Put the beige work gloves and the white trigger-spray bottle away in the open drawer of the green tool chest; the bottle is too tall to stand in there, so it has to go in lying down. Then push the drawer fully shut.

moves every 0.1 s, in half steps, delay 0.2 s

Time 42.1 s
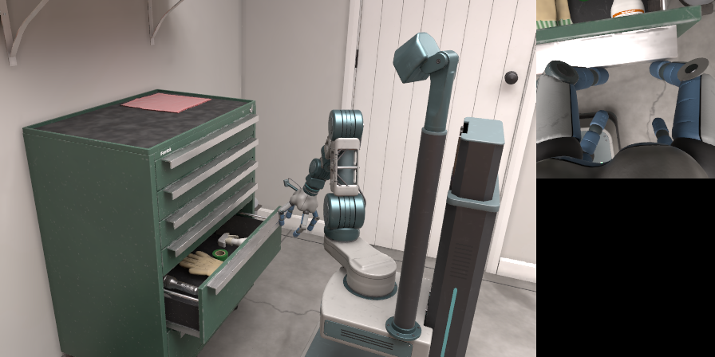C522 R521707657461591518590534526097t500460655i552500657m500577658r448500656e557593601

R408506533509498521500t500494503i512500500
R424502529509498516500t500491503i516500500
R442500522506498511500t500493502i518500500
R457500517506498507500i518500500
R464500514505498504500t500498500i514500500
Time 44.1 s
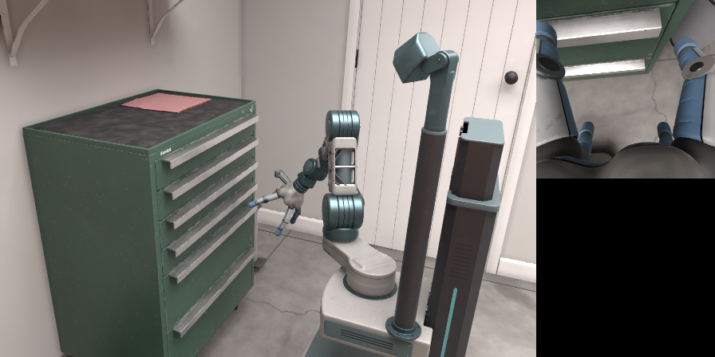C522 R512696661447581524583544534160t500396653i593500657m500593658r407500658e558592599

R551442479502492490500
R541454484501492492500
R525474490t500501500
R510490495
hold
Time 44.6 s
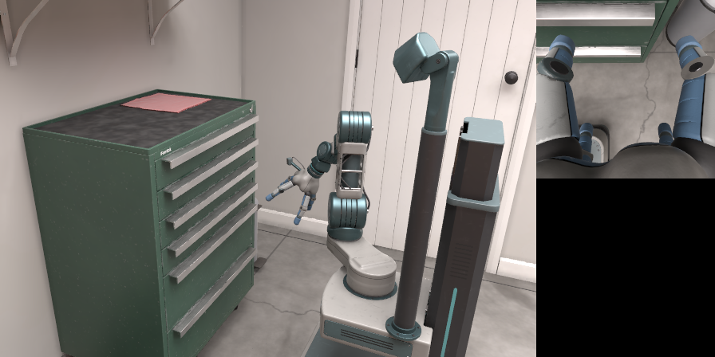C522 R523683656451584522583538541160t500406658i593500657m500594658r406500657e562590585

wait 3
R501500498
hold
hold
R500502500
hold
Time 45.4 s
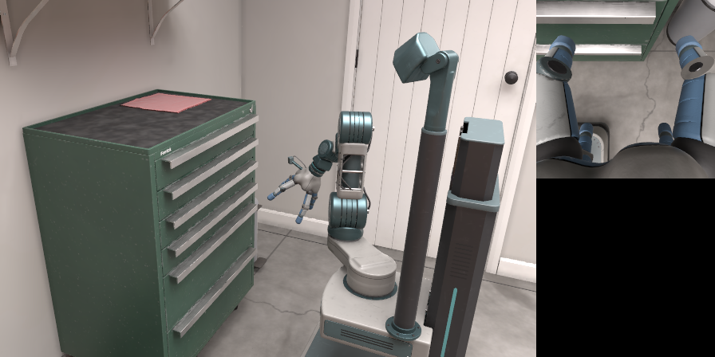C522 R524683656451585522583537541160t500407658i593500657m500594658r406500657e562590584

R500500500
hold
hold
hold
hold
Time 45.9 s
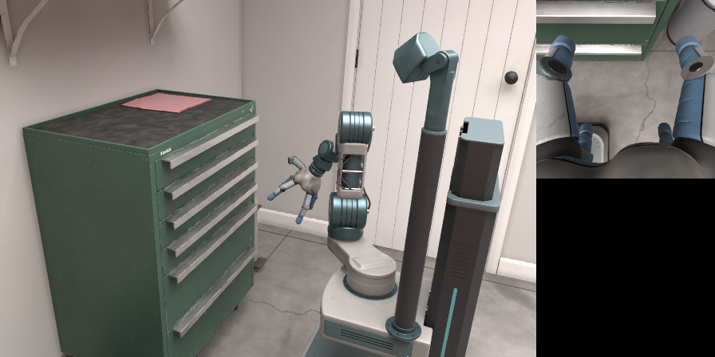C522 R524683656451585521583537541160t500407658i593500657m500594658r406500657e562590584

hold
hold
hold
hold
hold
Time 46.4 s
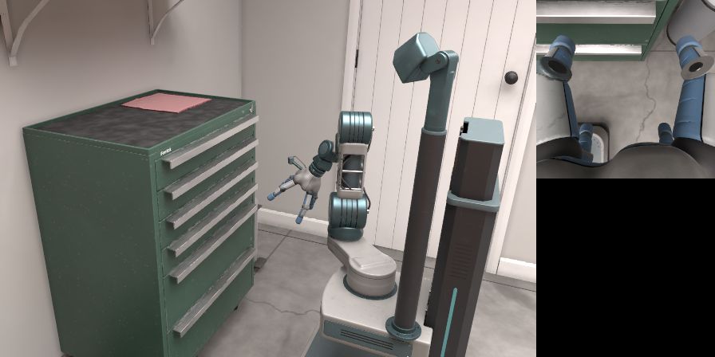C522 R524683656451585522583537541160t500407658i593500657m500594658r406500657e562590584

done
